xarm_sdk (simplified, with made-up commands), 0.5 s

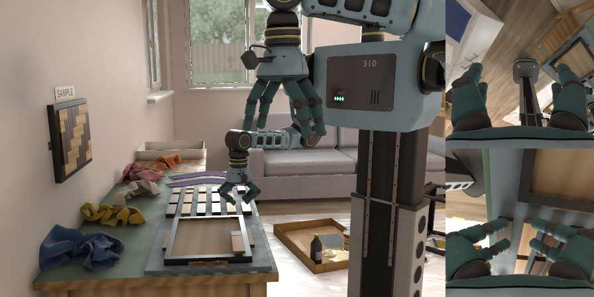R 228 -351 52, 1 1 -100, 86 -51 0, 29, tips 19 -23 109, 19 23 109, -19 22 109, -19 -23 109. L 560 109 396, 0 0 -100, 0 -100 0, 112, tips 19 66 131, 19 -66 131, -19 -66 131, -19 66 131. Camera 1074 537 491, -65 -74 -20, -75 66 -2
right.set_servo_cartesian([228.0, -350.5, 51.8, 179.8, -0.7, 59.1])
right.set_gripper_position(222)
right.move_thumb(18.5, -22.8, 109.0)
right.move_index(18.6, 22.6, 109.1)
right.move_middle(-18.6, 22.5, 109.1)
right.move_ring(-18.6, -22.6, 109.0)
left.set_servo_cartesian([560.0, 108.7, 396.2, -180.0, 0.2, 0.1])
left.set_gripper_position(850)
left.move_thumb(18.6, 66.1, 131.0)
left.move_index(18.6, -66.1, 131.0)
left.move_middle(-18.6, -66.1, 131.0)
left.move_ring(-18.6, 66.2, 131.0)

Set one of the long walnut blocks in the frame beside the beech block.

right.set_servo_cartesian([174.9, -371.8, 41.2, 179.9, -0.1, 50.3])
right.set_gripper_position(223)
right.move_index(18.6, 22.5, 109.2)
right.move_middle(-18.6, 23.4, 108.9)
right.move_ring(-18.6, -22.1, 108.9)
left.set_servo_cartesian([560.1, 109.2, 396.0, -180.0, 0.2, 0.2])
